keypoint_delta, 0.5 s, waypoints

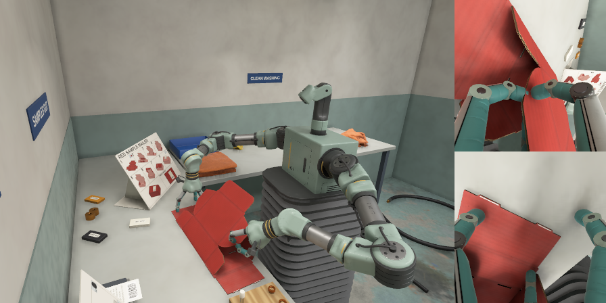R -154 685 1165, 0 100 0, 89 0 46, 134, tips 0 -76 146, 65 38 147, -64 38 146. L 33 624 816, -72 60 36, -70 -63 -34, 3, tips 0 10 131, 6 -7 131, -5 -7 130. Base. Camera 701, 0 33 94, 100 -2 0

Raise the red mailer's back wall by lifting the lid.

R500516497514503518489496502t500504501i500500500m510490503 L466472488528525514525513513t500498499i497502498m502502498 B500500500
